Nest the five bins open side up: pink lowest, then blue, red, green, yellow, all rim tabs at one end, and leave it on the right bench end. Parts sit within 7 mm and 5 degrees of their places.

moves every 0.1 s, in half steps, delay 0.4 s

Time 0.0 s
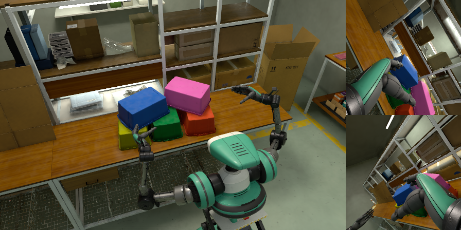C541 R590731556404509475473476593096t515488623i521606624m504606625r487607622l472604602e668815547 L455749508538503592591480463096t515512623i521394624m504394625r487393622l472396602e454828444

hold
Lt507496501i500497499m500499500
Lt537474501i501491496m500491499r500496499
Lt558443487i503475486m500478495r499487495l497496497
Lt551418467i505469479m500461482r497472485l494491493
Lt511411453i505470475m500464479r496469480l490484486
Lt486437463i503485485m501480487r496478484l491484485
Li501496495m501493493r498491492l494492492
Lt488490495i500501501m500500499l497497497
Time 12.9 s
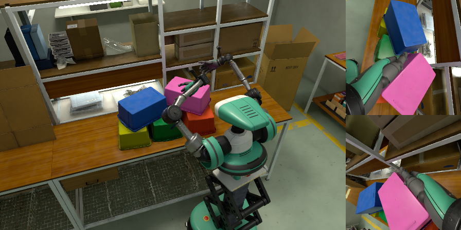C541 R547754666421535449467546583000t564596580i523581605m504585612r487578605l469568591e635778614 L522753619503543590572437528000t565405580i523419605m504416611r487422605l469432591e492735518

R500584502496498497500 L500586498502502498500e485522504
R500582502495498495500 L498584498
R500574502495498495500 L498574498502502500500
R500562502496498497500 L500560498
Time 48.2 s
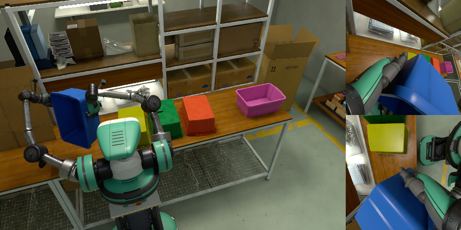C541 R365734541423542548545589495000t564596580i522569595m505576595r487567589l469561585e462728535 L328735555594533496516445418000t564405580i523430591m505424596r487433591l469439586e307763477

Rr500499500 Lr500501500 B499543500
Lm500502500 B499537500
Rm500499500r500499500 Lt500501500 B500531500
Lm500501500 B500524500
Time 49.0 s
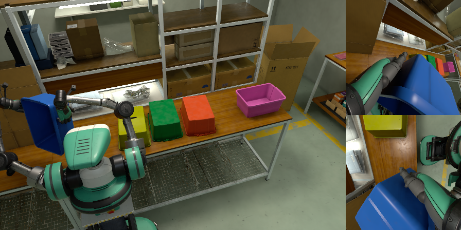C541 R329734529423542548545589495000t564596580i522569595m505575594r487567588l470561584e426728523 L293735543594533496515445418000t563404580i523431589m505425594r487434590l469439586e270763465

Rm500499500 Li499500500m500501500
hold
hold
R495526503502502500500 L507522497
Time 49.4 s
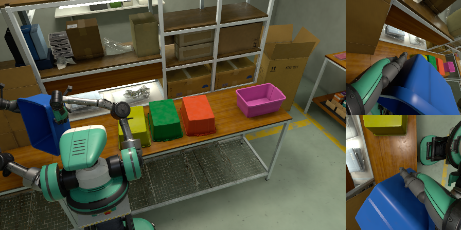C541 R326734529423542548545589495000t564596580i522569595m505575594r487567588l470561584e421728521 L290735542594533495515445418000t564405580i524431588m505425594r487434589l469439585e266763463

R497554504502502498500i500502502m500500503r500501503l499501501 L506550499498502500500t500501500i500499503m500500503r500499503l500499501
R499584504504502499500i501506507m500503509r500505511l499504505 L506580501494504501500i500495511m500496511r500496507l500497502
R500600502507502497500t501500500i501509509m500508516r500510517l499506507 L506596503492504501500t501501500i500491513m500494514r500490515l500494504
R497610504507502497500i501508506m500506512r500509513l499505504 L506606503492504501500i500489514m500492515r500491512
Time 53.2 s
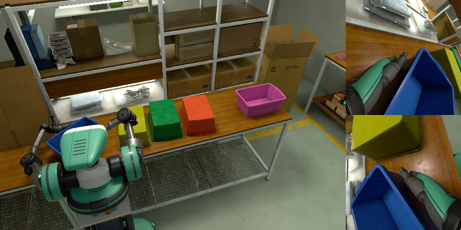C541 R349829561448535578571569516000t565596580i523581605m505583611r487578605l468568591e422758542 L313829587593532483500452413000t565405580i523420605m504416611r486422605l468432591e281799490

R535420493477476507500m500507497 L443416475476474515500m500492499
R532414503481470507500 L442412465472474510500m500494499
R528420512485466504500 L446418458475472506500
R524434518490464502500 L449430452475470504500e473450453
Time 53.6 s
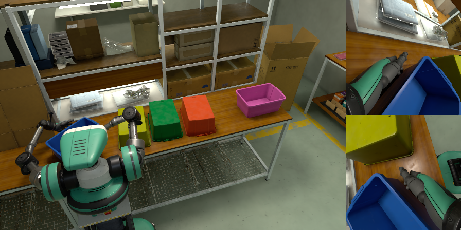C541 R353824557451547574570572500000t565596580i523581605m505577614r487578605l468568591e431756543 L308825590590542493516451414000t565405580i523420605m505425612r486422605l468432591e277794488

R519448523496462501500 L454446445477468503500m500499500
R516460529500462500500 L460458442482466501500
R511470532504462501500 L468470441486466500500
R509476534506462503500 L473476439486466500500
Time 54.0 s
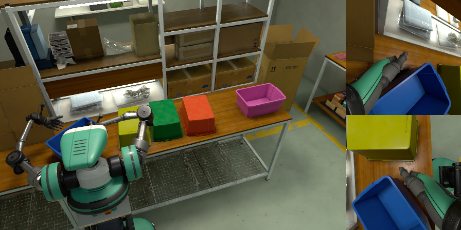C541 R360808556437554556567574503000t565596580i523581605m505584611r487578605l468568591e451753541 L297808584588548502535439429000t565405580i523420605m505417611r486422605l468432591e271783481

R505480537508460503500e540514488 L477480438486466498500
R504482539508460503500 L479480436488464498500
R502486543506462503500 L483484437488464498500
R501490545504462503500 L489490438488464498500
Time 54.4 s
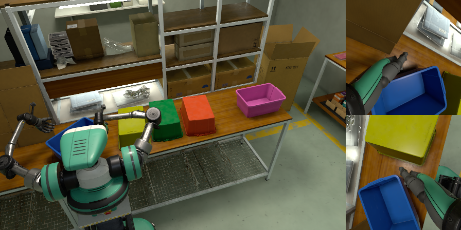C541 R362799562423554534563575522000t565596580i523581605m505584611r487578605l468568591e464755538 L288799572585550519552431450000t565405580i523420605m505416611r486422605l468432591e265777468

R499496550504462503500 L495496441486464498500
R498500554504462503500 L496500443486464498500
R496506556502464500500 L500504445486464498500
R496510556502464500500 L504510446488464498500
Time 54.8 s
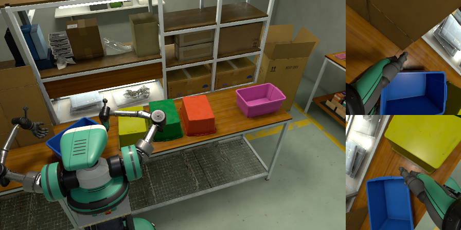C541 R363796568416552516554575539000t565596580i523581605m505584611r487578605l468568591e471759536 L284796561579551534560427469000t565405580i523420605m505416611r486422605l468432591e261776454

R491516557502464500500 L510514447488464498500
R487518559502464500500 L516518446486464498500
R480526556502466498500 L522526449486464500500
R474538553502466498500 L525538451488462502500
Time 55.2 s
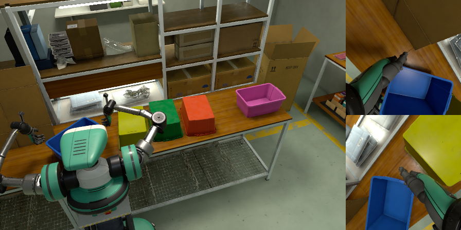C541 R362796578414551493540575552000t565596580i523581605m505584611r487578605l468568591e471764538 L283796549569553549564424492000t565405580i523419605m505416611r486422605l468432591e260777442

R467554546502470498500 L531556458487464504500
R464568537505472497500 L535570467489466506500
R468570528505478495500e445524514 L534570477491472507500
R473560518505484497500e456520510 L529558484493478507500
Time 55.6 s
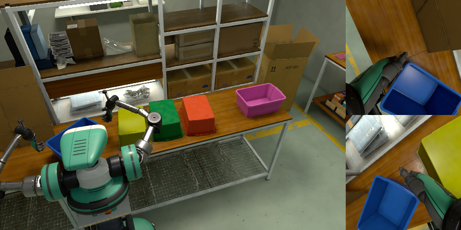C541 R359801590420552470525575562000t565596580i523581605m505584611r487578605l468568591e464769542 L286801538553558562562424518000t565405580i523419605m505416611r486422605l468432591e261778434

R482536510504492499500e473512506 L518536490495488503500
R493516503 L509514495498496502500
hold
hold
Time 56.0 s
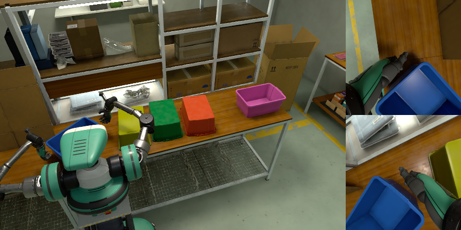C541 R352814597428554456514573567000t565596580i523581605m505584611r487578605l468568591e451775546 L292815532536564568558428537000t565405580i523419605m505416611r486422605l468432591e261780431

R490498488500498500500 L511500510500498500500
R479498477 L521500519
R470500467500496500500 L529500524500498500500
R472500468 L529498524500498500500
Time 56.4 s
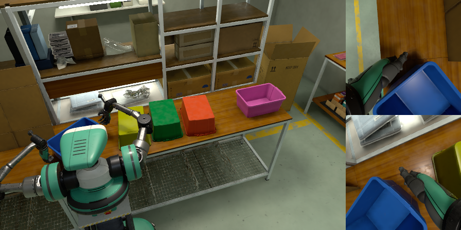C541 R351817597429555455512572568000t565596580i523581605m505584611r487578605l468568591e448776547 L294818531533566568558429540000t565405580i523419605m505416611r486422605l468432591e261780432

R474492470500498500500 L527492522500496500500
R479482475500498500500 L522482517e501486535
R486470484 L512470512
R493464491i500498500 L505464505
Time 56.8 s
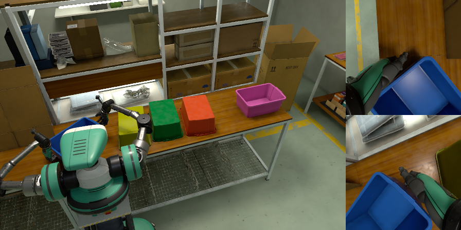C541 R347818593430555453511572568000t565596580i523581605m505584611r487578605l468568591e448776547 L298818535532566568557429541000t565405580i523419605m505416611r486422605l468432591e260779438

R493474491r500500501 L504474503i500502499
R495488491i500497499 Lm500502500r501501501l501501500
Rm499498501 Li500503499
Rm499497501
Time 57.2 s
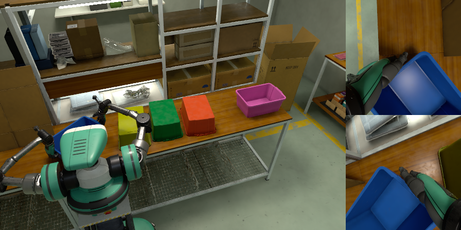C541 R344814590431555453511572569000t565596580i523582605m505586611r487579605l468568591e446774547 L301814538531566568557430543000t565405580i523418605m505414611r486421605l468431591e260777444

Ri500496500 Lm500503500r500502501
Ri500497500l501498499 Li500506496m500507496r500507496l501505496
R498480490498504502500i500493496m500493496r501493495l501495496 L501480506500504498500r500507495
R504458484498510502500t499500500 L496456514500510498500t499499500i500506497m500506496l500505496
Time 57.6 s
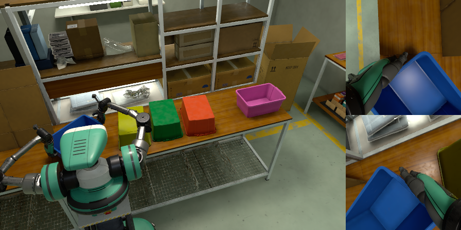C541 R344812589431555453511572569000t565596580i523582605m505586611r486579606l468568591e446773547 L301812537531566568557430543000t565405580i523419605m505415611r487420606l468431591e260777444

R514428476500516502500t498501499i500494496m501493496l500496497 L493428521502518498500t496498499i500504498m500505498r500504498l500503498
R521408471500520502500t497501499i500496498m501495498r500496498l500497498 L490410527502524498500i500504498m500504498r500504498l500503498
R521394467500524502500t496502499i500496498m500496498r500496498 L489396531502528498500
R519392464498526500500t495502499e525442479 L491392533500530498500t497499499m500503499e502484525
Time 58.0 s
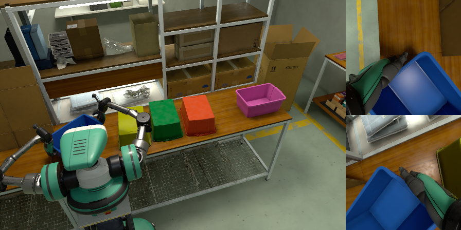C541 R345809589430555455513572568000t565596580i523578603m504583608r487576603l469565589e447773547 L300810538532566568557430542000t565405580i523423601m505419607r487425602l469435588e260777445

R527394468498526500500t497501500e528446476 L501394536502530498500t499499500e512464552
R539400469498526502500t499500500m500498500e532450474 L516402543500530500500e517458561
R560422479498526502500t502500500 L543422551502528500500t502501500e524458568
R580442492500524502500t503499500r500499500 L570442557502526498500t502501500
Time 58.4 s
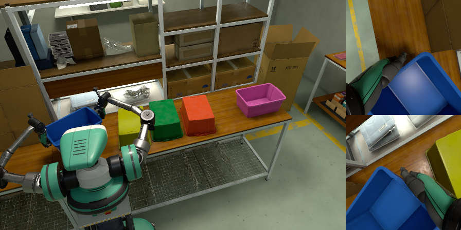C541 R350791585423555467523571566000t561597579i523574599m505579604r487572599l469561586e454765544 L297792542543566562563429532000t561403579i523425599m505421604r487427600l469439586e261773449

R595470500498518502500m500498500 L592468558502522498500
R602486507498514502500t502499501 L603486556502518500500t502501500
R601496511500514502500i500499500r500499500 L607496556502516498500
R601498511500514500500 L607500554502516498500
